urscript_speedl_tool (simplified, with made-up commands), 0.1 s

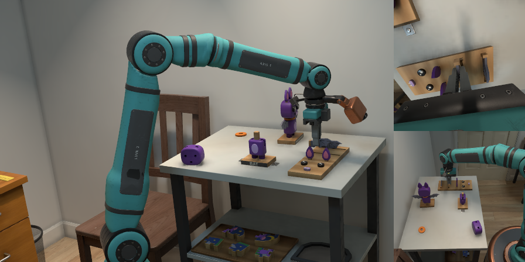R 346 582 1705, 0 100 0, 54 0 84, 5. Camera 642, -3 28 96, 99 10 0

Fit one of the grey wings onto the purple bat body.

speedl(in_tool([0.164, -0.123, -0.114, 0.00, 0.00, 0.00]), a=5)
rq_move(255)
